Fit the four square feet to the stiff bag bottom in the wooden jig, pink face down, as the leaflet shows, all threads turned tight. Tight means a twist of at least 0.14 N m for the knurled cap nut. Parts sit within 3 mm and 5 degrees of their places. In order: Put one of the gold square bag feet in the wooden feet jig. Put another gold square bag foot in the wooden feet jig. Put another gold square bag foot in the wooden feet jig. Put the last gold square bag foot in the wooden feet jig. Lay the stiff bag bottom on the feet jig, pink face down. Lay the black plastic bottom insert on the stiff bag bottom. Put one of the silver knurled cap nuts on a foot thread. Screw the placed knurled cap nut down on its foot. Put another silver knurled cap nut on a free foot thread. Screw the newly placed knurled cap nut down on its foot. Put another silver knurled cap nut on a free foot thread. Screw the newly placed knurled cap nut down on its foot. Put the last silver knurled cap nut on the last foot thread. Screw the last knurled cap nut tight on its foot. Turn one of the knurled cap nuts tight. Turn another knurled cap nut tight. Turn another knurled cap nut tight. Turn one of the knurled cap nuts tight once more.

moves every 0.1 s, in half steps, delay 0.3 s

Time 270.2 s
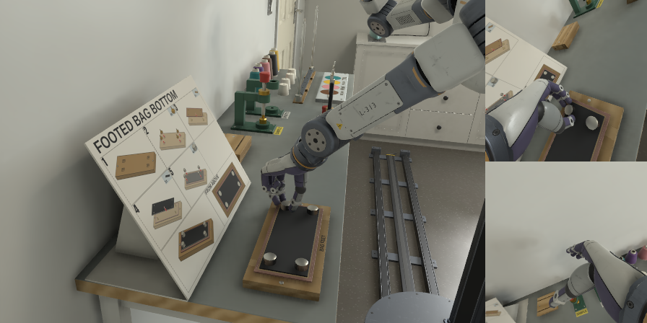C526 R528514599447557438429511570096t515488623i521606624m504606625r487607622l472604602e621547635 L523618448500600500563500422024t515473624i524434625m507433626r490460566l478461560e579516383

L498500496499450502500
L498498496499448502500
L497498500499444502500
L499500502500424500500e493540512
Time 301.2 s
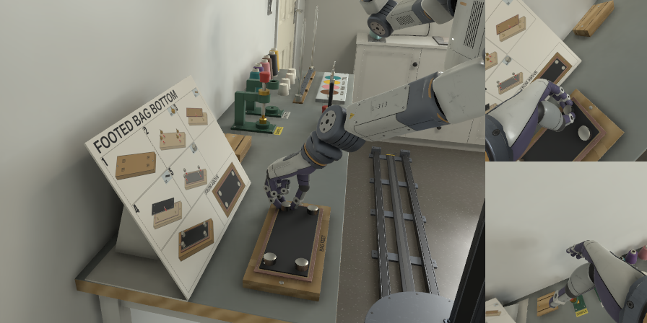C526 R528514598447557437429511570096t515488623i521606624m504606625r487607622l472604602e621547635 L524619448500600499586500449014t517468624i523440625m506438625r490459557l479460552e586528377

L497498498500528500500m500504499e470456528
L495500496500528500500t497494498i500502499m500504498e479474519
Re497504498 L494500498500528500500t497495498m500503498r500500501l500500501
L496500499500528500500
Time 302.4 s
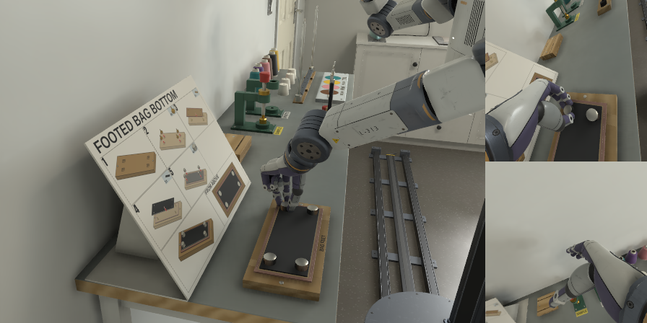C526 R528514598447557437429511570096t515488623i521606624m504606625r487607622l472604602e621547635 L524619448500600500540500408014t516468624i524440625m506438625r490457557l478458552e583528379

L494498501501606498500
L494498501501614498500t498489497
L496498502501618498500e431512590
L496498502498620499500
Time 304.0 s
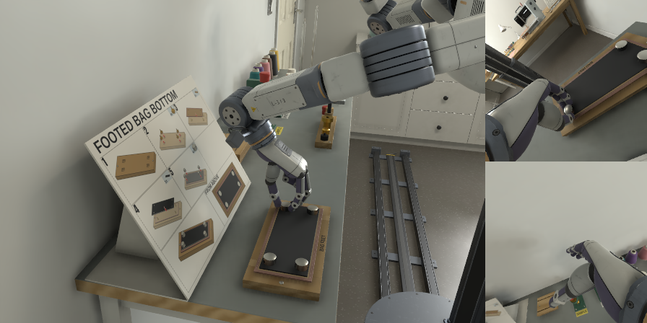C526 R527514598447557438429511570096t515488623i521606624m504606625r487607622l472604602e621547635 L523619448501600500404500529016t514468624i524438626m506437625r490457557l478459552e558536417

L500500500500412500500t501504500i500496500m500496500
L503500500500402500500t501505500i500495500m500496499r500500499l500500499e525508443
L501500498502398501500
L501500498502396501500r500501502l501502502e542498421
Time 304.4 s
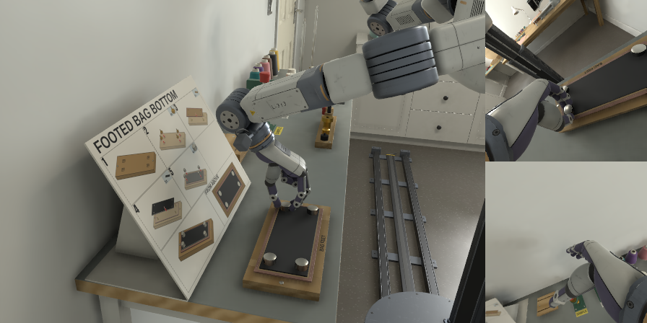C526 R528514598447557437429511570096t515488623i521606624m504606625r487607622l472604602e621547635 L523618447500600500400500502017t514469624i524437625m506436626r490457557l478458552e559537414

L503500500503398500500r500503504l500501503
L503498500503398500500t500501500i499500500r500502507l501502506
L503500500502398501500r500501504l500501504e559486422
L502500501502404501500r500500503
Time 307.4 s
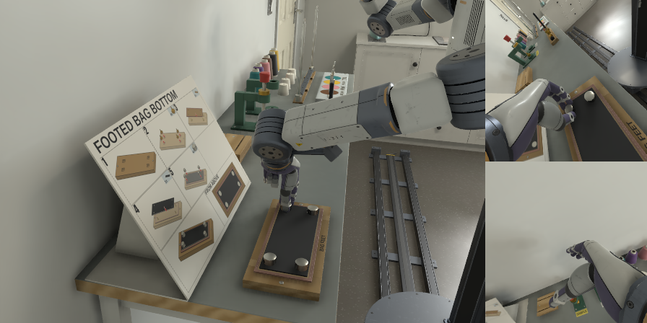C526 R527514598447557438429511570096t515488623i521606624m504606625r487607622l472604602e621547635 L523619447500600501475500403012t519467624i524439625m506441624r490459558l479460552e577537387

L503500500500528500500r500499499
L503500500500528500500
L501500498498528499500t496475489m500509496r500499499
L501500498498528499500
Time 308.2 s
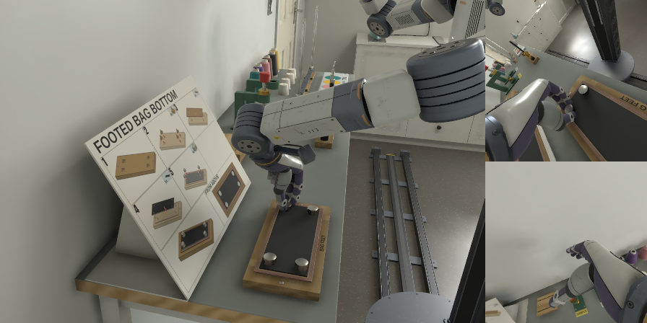C526 R527514598447557437429511570096t515488623i521606624m504606625r487607622l472604602e621547635 L523618448500600501438500422012t519467624i523438626m505441624r490457556l478458551e570538395

hold
hold
L501500498497468500500t496487496i499508498m500505498e518492474
L503500500497434500500t500499500i499500500m499500500
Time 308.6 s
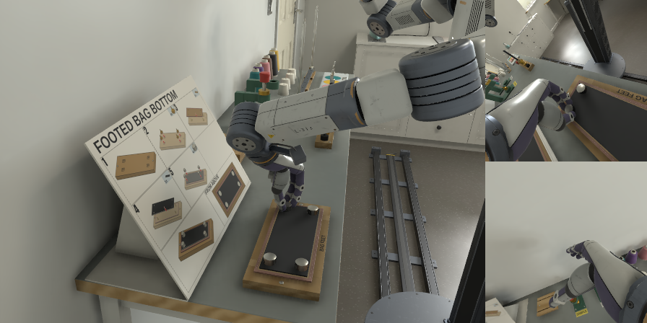C526 R527514598447557437429511570096t515488623i521606624m504606625r487607622l472604602e621547635 L523618448500600501430501428012t519466624i524438626m505441625r490457556l478458551e568539398

L502500497500418500500t501501500i500497500m499498500e548486436
L501500498502418501500t502503500i500495500m500496500
L500500500500416500500t501505500i500494500m500494500r500501502l500501501
L500500503500420500500t498505500m501494500r500502506l501503503e540480456
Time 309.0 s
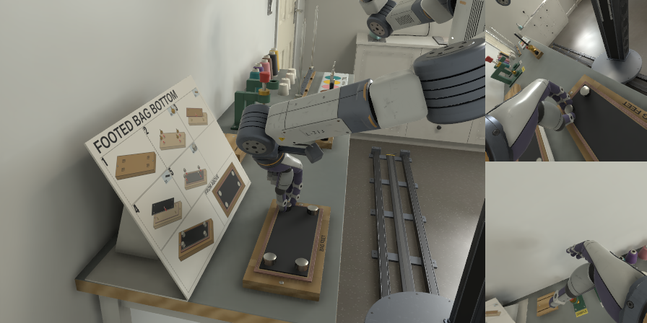C526 R527514598447557437429511570096t515488623i521606624m504606625r487607622l472604602e621547635 L523618447500600500454500411015t517469625i524438626m505440625r490457556l478458551e572538393

L499498502502448501500i500498500m501496500r500501504l501502505
L500498500502478501500t498502500r500501503
L500500500t498501500i500501500r500501505l500500502
Ll500500502
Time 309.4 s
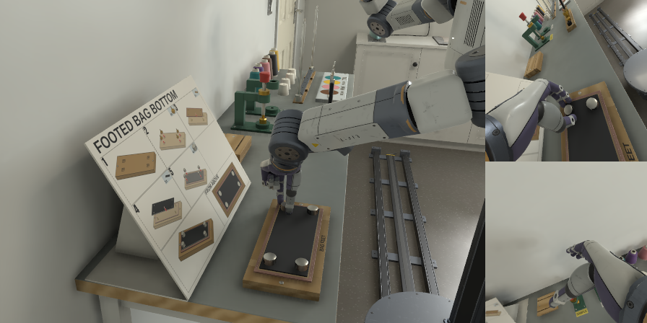C526 R527514598447557437429511570096t515488623i521606624m504606625r487607622l472604602e621547635 L523619447500600499503499400025t518473624i524432626m505434625r490459558l478460552e581534382

Lt499500500r500500504
Lr500500502l500500502
hold
Lr500500501l501500502
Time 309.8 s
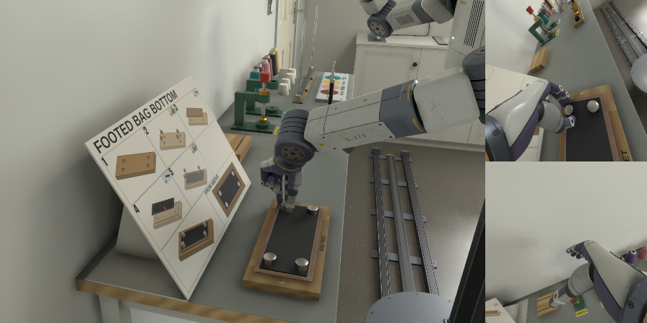C526 R527514598447557437429511570096t515488623i521606624m504606625r487607622l472604602e621547635 L523618448500600500513500401027t515474624i524432626m506432625r490460564l478461556e582533381

hold
Lt500489500i500506500m500510500
L503502500l500500501
Lt500495500i500507500m500505500
Lt500498499
Lt502487496i499506498m500506497r500500499l500500499
Lt503477492i498510496m500511495r500500497l501500497
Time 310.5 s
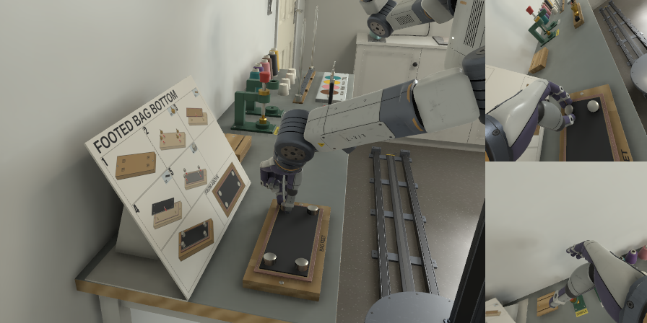C526 R527514598447557437429511570096t515488623i521606624m504606625r487607622l472604602e621547635 L523618448500600500513500401020t515470625i524435626m506437625r490460566l479461559e582533381

L500500500500508500500t503478493
L500498500500518500500r500500497l501499497
L502498501500526500500r500500497l501500498
L502498501500530500500t502480493l500500498
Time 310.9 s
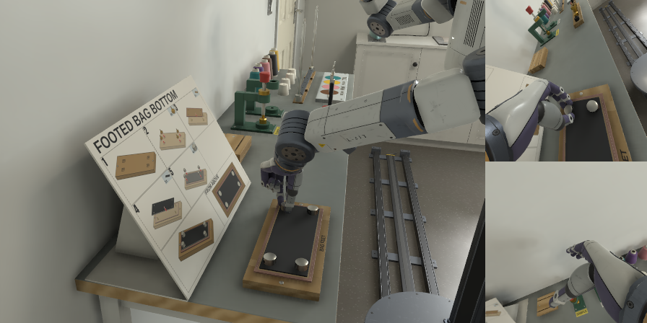C526 R527514598447557437429511570096t515488623i521606624m504606625r487607622l472604602e621547635 L524619447500600500512500401014t515468624i524439625m506439625r490460564l479461558e582533381

L502498501500532500500r500500497l500500498
L502498501500530500500t500478492i499510497r500500497l500500498
L502500501500530500500t499476491i498512496m499510496l500499498
L503500500500530500500t498474489i498513495m499511495r500499497l500499498
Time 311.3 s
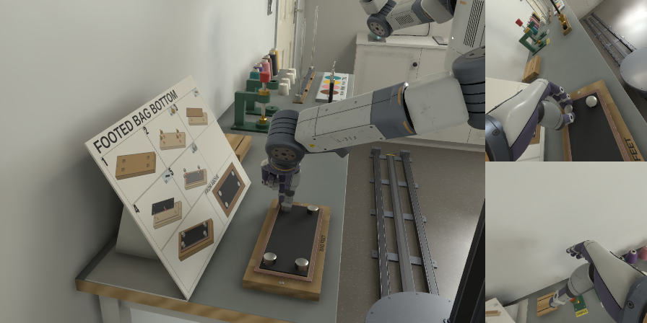C526 R527514598447557438429511570096t515488623i521606624m504606625r487607622l472604602e621547635 L523619447500600500496500400013t517468625i523439625m506440625r490460561l479461555e580535383

L503498500500530500500t498475490l500499498e477500523
L502498501500532500500t497475490m501510495
L502498501500532500500t496476490r500499499l500499499
L503498500498530499500
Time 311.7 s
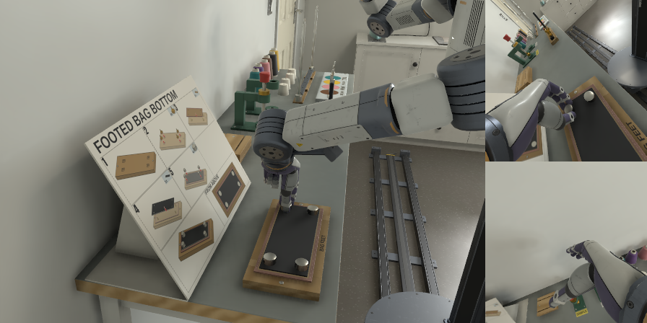C526 R527514598447557438429511570096t515488623i521606624m504606625r487607622l472604602e621547635 L523619447499600500473500404012t519467624i524438625m505441625r490460558l479459552e577537387

L504498501498530499500t493476490i498514495r499499499
L506498499498532499500
L506500499498526499500t492476490i498515495m500508496r499498499
L507500498
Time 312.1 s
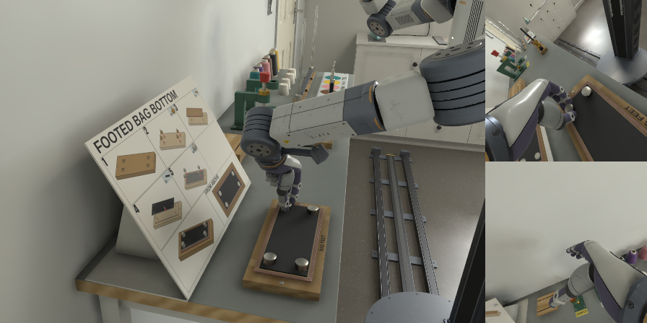C526 R527514598447557438429511570096t515488623i521606624m504606625r487607622l472604602e621547635 L523619448500600500453500412012t520466624i524437626m505442624r490459557l478458551e573537391

Lt491477490i498514495m500506497
L507500498500502500500
Lt490477490m501506497
hold
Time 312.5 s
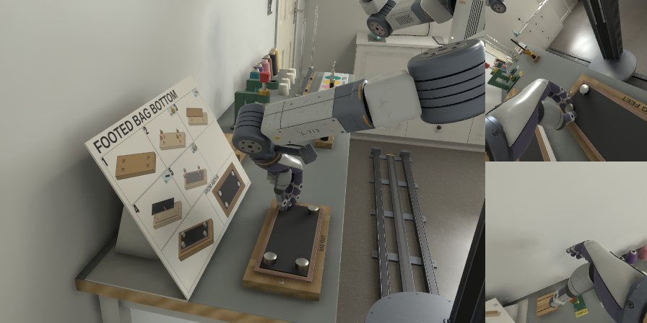C526 R527514598447557437429511570096t515488623i521606624m504606625r487607622l472604602e621547635 L523619448500600500442500419011t520466624i525437626m505443624r489457556l478458551e570538395

L507500498498496499500t496483494i498510497m501505498
L507500498498474499500t501494498i499504499m500502499e515490478
L505500494498448499500t508504502i500498501m499497501
L505500494500432500500t508507502i500495500m499494501
L505500494500428500500t508508501i500493500m499493500
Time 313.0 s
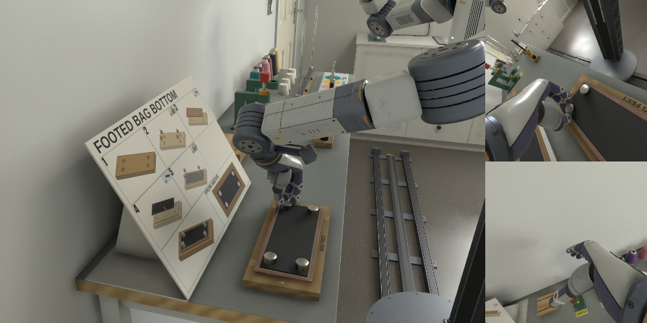C526 R527514599447557437429511570096t515488623i521606624m504606625r487607622l472604602e621547635 L523618448500600501442500418007t507463622i525438625m506444624r489457556l478458551e571538395

L504500498500428500500t508508500i499493499m500491500r500502504l501502502e542484454
L502498501500432500500t504506500i499497500m501491500r500501503l501503503
L499498502502456501500t501503501i499500500m502494501r500502507l500501504
L499500502502482501500m501498501r500500504l500501503
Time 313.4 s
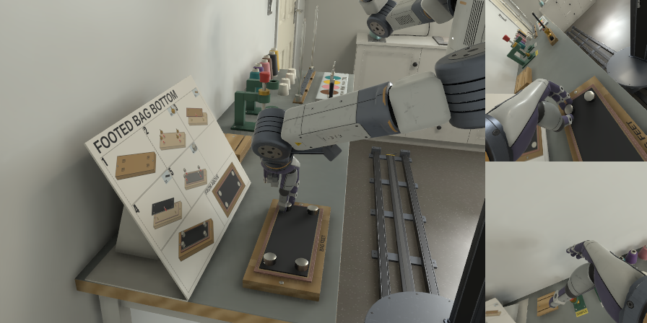C526 R527514598447557437429511570096t515488623i521606624m504606625r487607622l472604602e621547635 L523619447500600500474500403016t512469624i525436626m505440625r489457556l478458551e578537386

Lt498499500m501501500r500501503
L498500499500498500500m500502500r500500502l501500502
Lm500501500r500500502l501500502
Lr500500502
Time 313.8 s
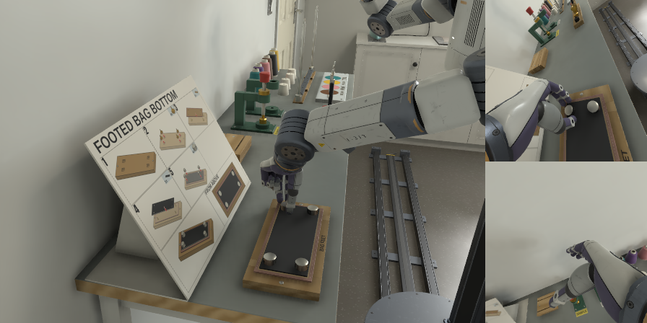C526 R528514598447557437429511570096t515488623i521606624m504606625r487607622l472604602e621547635 L523618448500600500513500401029t516475625i524432625m506431625r490459562l478460555e582534381

Lr500500502l500500502
hold
Ll500500502
Lt500490500i500511500m500511500r500501501
L503500500t501493499i500503499m500503499r500501500l501500500
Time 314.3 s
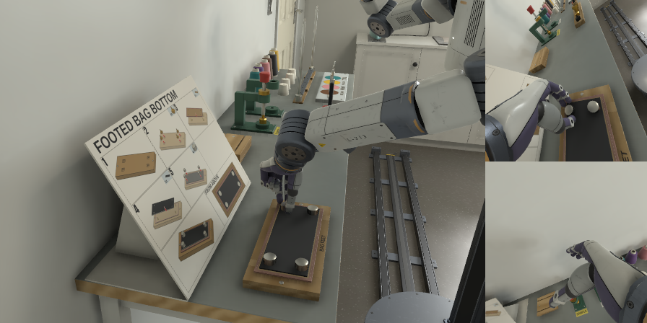C526 R528514598447557437429511570096t515488623i521606624m504606625r487607622l472604602e621547635 L523618448500600500514500401027t515474624i524432625m506432625r490459565l478461558e583534381

L503500500500502500500t500497500i500504500m500503500l501500500
Lt500497499i500503499m500502499
Lt501486496i499510498m500509498r500499498l500500499
Lt503474490i498515495m499514494r500500497l500500497
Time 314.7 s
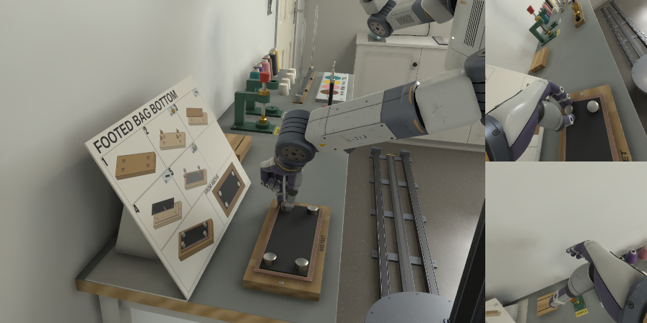C526 R527514598447557437429511570096t515488623i521606624m504606625r487607622l472604602e621547635 L523618447500600500514500401017t515470624i524437625m506437625r490460566l479461559e583534381

L502500501500508500500t504469486i497515494m499515493l501500497
L500500500500520500500t504469487r500500497
L499500502500526500500i497514495r500500497l501499498
L499500502500528500500l500500498e482502516
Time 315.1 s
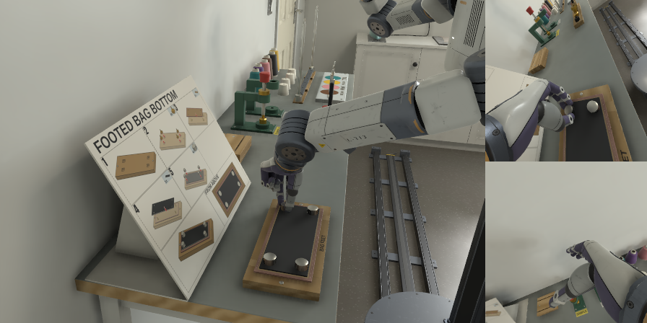C526 R527514598447557437429511570096t515488623i521606624m504606625r487607622l472604602e621547635 L524619448500600500512500401013t515468624i524440625m506439625r490460564l479461557e583534381

L500500500500530500500t501478491i498511496m500510495r500500497l500500498
L502500501500532500500t501477491i498512496m500510496l500500498
L502500501500530500500t500474490i498514495m500511495r500499497l500499498
L502500501500530500500t500472488i498516494m500512495l500499498
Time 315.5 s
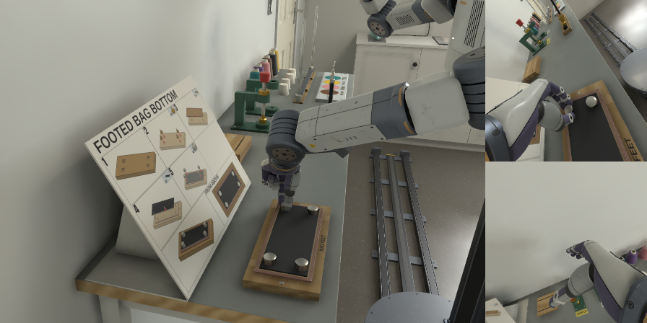C526 R528514598447557438429511570096t515488623i521606624m504606625r487607622l472604602e621547635 L523619447500600500497500400013t516467624i524439625m505440624r490460561l479460555e580535383

L502500501498530499500t498472488i497516494r500499498
L502500501498530499500t497473488r500499499l500499499
L502500501500530500500t496474489i496515494m501510495r500499499l500499499
L503500500500530500500e479500524
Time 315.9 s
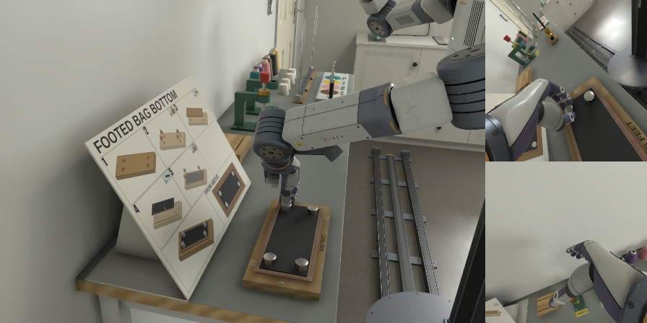C526 R527514598447557438429511570096t515488623i521606624m504606625r487607622l472604602e621547635 L523619447499600501475500403012t519467624i525439625m505441624r490459558l478460553e577537387

L503500500498532499500t493475489r500499499l500499499
L503500500498532499500
L503500500498524499500t491475489m501508496r499499499
hold
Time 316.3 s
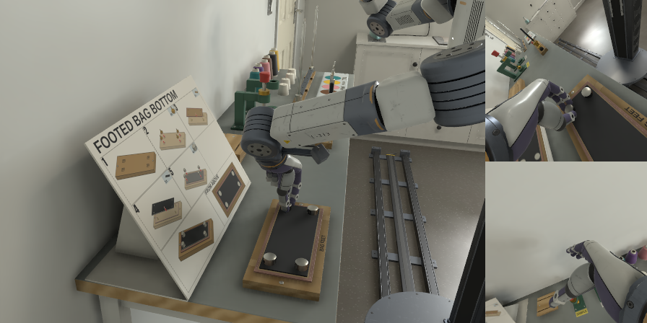C526 R527514598447557438429511570096t515488623i521606624m504606625r487607622l472604602e621547635 L523619448499600501453500412011t521466624i524438625m505442624r490458557l478459551e573538391

hold
L506500499500474500500t497481493i498513495m501506497
L506500499500446500500t498493498i499505499m500502499
L504498498500432500500t501501500i500499500m500499500e540488450
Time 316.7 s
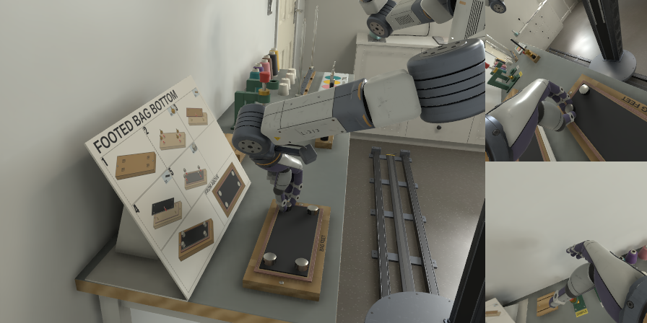C526 R527514598447557437429511570096t515488623i521606624m504606625r487607622l472604602e621547635 L523619448500600500442500419012t519467624i524438626m505443624r490457556l478458551e570538395

L504498498500430500500t502502500i500496500m499497500
L501500498500428500500t503504500i500494500m500496500
L500500500501432498500t500505500i500494500m501493500r500501504l501502503e536482462
L500500500500454500500t497505500i500497500m501493501l500501504
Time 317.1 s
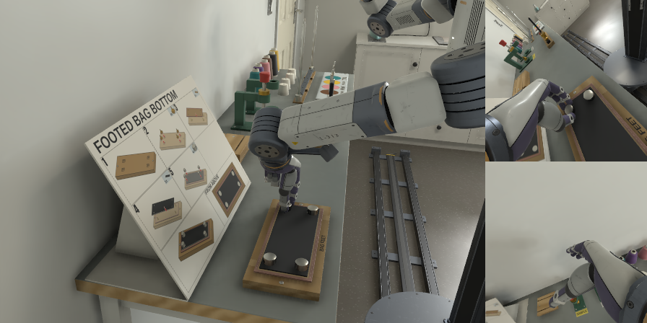C526 R528514598447557437429511570096t515488623i521606624m504606625r487607622l472604602e621547635 L523618448500600500474500403016t517469624i524437626m505440624r489457556l478458551e575537388

Lt496502500m501495501r501502507l501502506
L500500500500496500500r500500504l500501502
Lm501500500r500500504l500500502
Lr500500502l500500502
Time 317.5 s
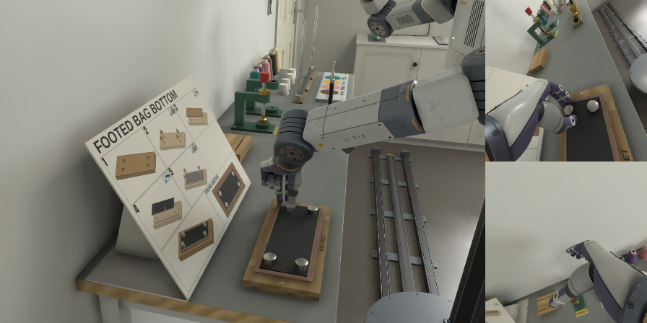C526 R528514598447557437429511570096t515488623i521606624m504606625r487607622l472604602e621547635 L523618448500600500513500401027t517474624i524432625m505433625r490459559l478459554e582534381

Lr500500502
Lr500500502
Lr500500502l501500501
Ll501500501
Lt500489500i500511500m500510500r500501501l501501502
L503500500t500494499i499504499m500503499r500501500l500501501
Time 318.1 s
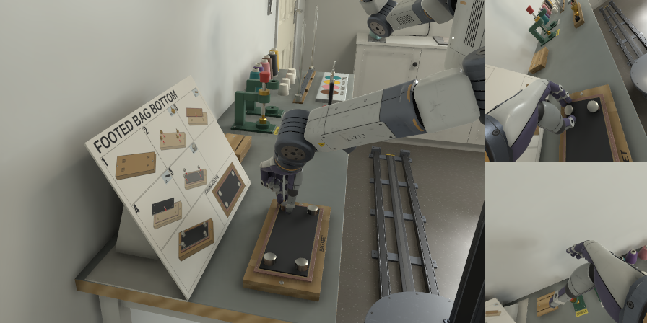C526 R528514598447557437429511570096t515488623i521606624m504606625r487607622l472604602e621547635 L523618448500600500513500401027t515474624i524432625m506432625r490459565l478460558e582534381

Lt500498500i500504500m500503500
Lt500498499i500503499m500502499
Lt502485496i499510498m499509497r500499498l501499498
Lt503473490i498515495m499514494r500500497
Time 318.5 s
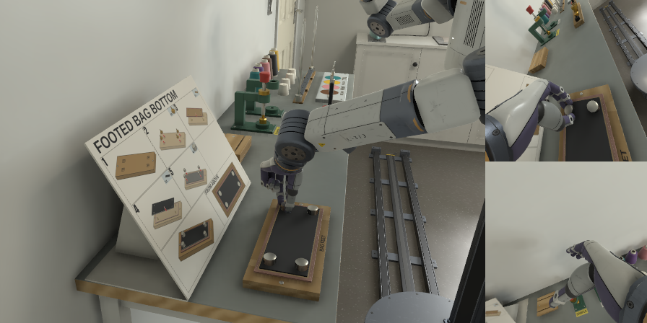C526 R527514598447557437429511570096t515488623i521606624m504606625r487607622l472604602e621547635 L524618447500600500513500401017t515470624i524437625m506437625r490460566l479461560e582534381

L500500500502508501500t504469487i497516494m499515493l501499497
L500500500502518501500r500500497
L500500500500526500500r500500497l500500498
L499500502500530500500m500515494r500500497l500500498
L499500502500530500500t502472488r500500497l500500498
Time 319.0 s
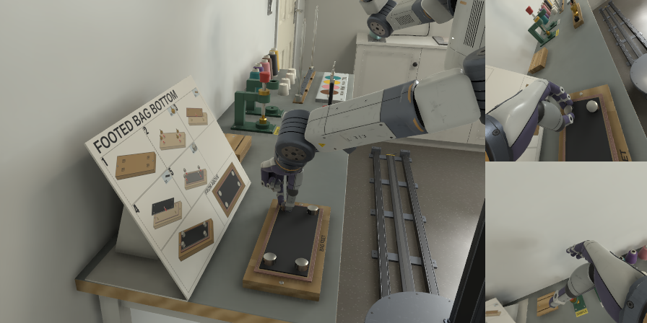C526 R528514598447557437429511570096t515488623i521606624m504606625r487607622l472604602e621547635 L524619447500600500511500401013t515468624i524440625m506439624r490460564l479460557e582534381

L500500500500530500500t500478492i498512496m500510496l500499498
L500500500500530500500t498479492i498511496r500499497l500499498
L501500498500530500500t497476490i498513495m500510495l500499498e478500521
L501500498498528499500t496474490i497514495m500511495r500499498l500499498
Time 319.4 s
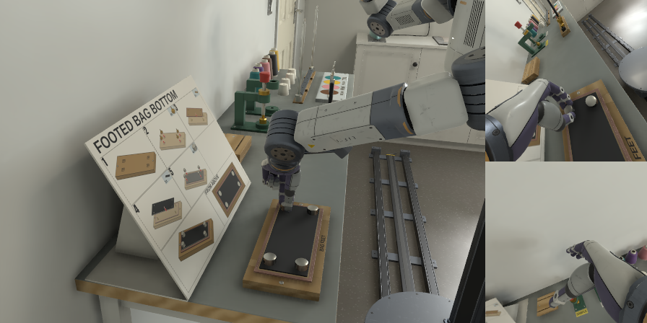C526 R527514598447557438429511570096t515488623i521606624m504606625r487607622l472604602e621547635 L523619447500600501491500400012t518467624i524440625m506440625r490460560l479460555e580536384

L502500501498528499500t496474489i497515494r500499498l500499498
L503500500500530500500t496474489
L503500500500530500500t495474489r499499499
L503500500498524499500
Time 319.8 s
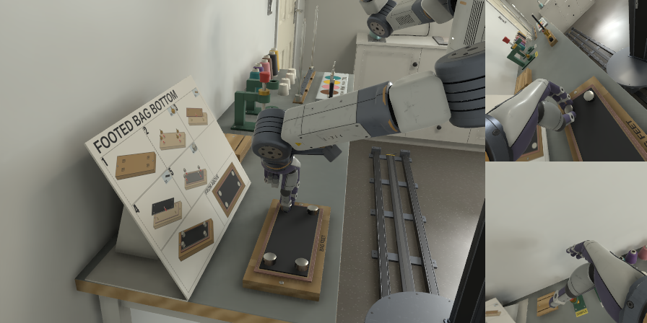C526 R527514598447557438429511570096t515488623i521606624m504606625r487607622l472604602e621547635 L523619447500600500471500404012t519467624i524439625m506440625r490459558l478459552e576536388

L504500498498514499500t492475489r499498500
L504500498
Lt490475489m501509495
hold
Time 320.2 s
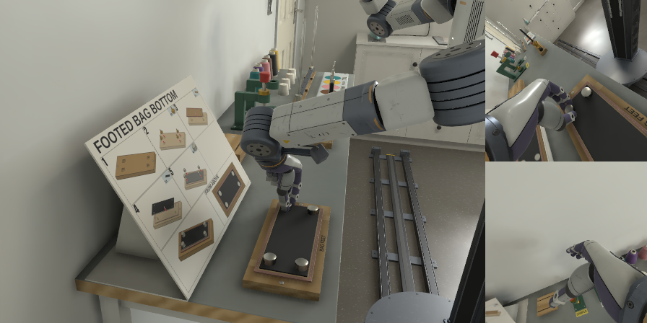C526 R527514598447557438429511570096t515488623i521606624m504606625r487607622l472604602e621547635 L523619448500600501453500412012t521467624i524439625m505442624r490458556l478458551e573538392

L504500498500494500500t496482494i498512496m500507497
L504500498498466499500t497493498i499504499m500503499
L503500500498434499500t500501500i500499500m500499500e539486454
L501500498500416500500t501503500i500496500m500497500
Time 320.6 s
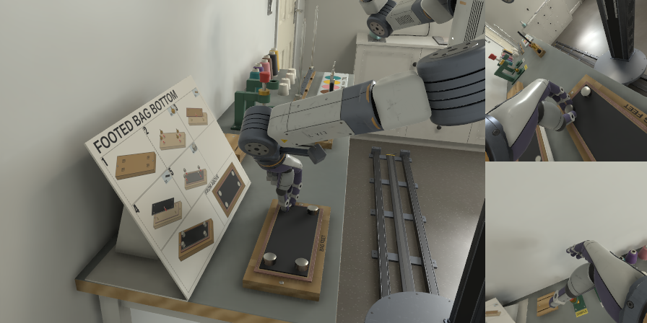C526 R527514598447557437429511570096t515488623i521606624m504606625r487607622l472604602e621547635 L523619448500600501451500413012t521467624i524438625m505441624r489457556l478458551e572538392

L500500500502416501500t502504500i500494500m500495500
L500500500502444501500t499505500i500494500m500493500r500502504l500502504
L499498502500474500500t496504500i500497500m501493500r500501504l500501503
Lt495502500m501496500r500501505l501502506
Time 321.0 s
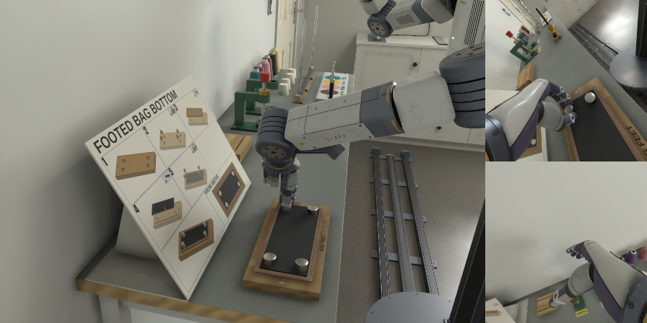C526 R528514598447557437429511570096t515488623i521606624m504606625r487607622l472604602e621547635 L523619447500600500488500401017t520470624i524437626m505439625r489457556l478458551e579536385

Lm501499500r500500502l501500503
Lr501502504l500500503
Lr501502504l500500502
Lt499500501
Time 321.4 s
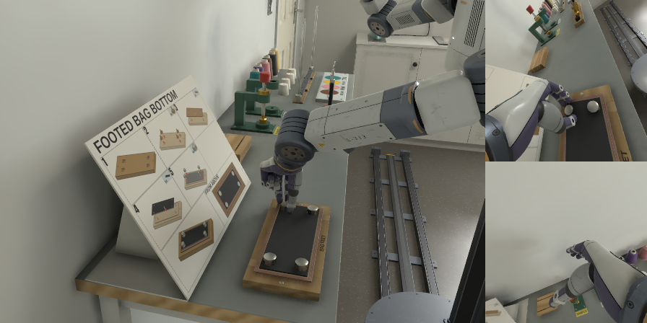C526 R528514598447557437429511570096t515488623i521606624m504606625r487607622l472604602e621547635 L523619448500600500514500401027t518474624i524432626m506431625r490458560l478460554e582534381

Lr500500502
Lt499500500l501501502
L501500498t500494500i500511500m500511501
hold
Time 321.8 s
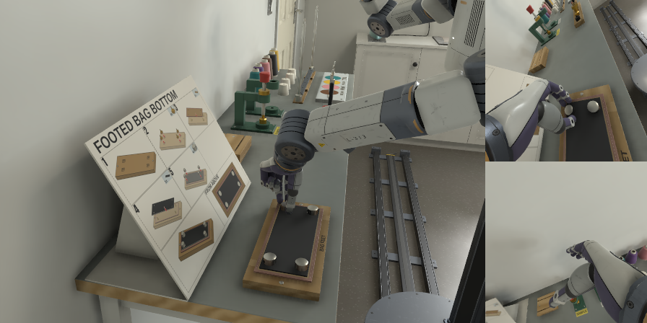C526 R528514598447557437429511570096t515488623i521606624m504606625r487607622l472604602e621547635 L523618448500600500514500401027t516474624i524432626m506432625r491460565l478460558e583534381

L503500500i500506500m500505500
Lt500499500i499503499m500503499e496494502
L501502498500502500500t501489497i499506498m500506497r500500499l500500499
Lt502480493i498511496m499511495r500500497l500500497
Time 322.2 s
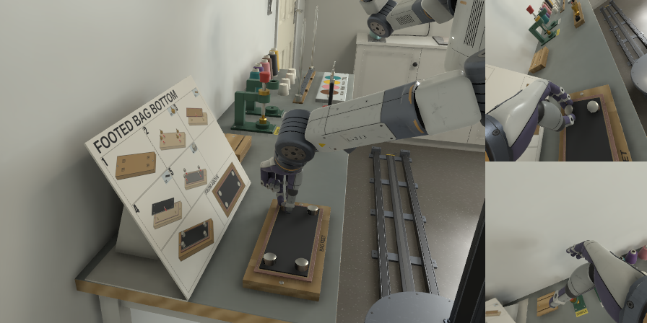C526 R528514598447557437429511570096t515488623i521606624m504606625r487607622l472604602e621547635 L523618448500600500514500401017t515471625i524438626m506438626r490460566l479461560e583534381

L501500498500508500500t502474490i498514495m499514494l501500497
L501500498500518500500t502476491r500500497
L500500500500526500500t502476491i497514495m499514494r500500497l501499497
L502500501501528498500
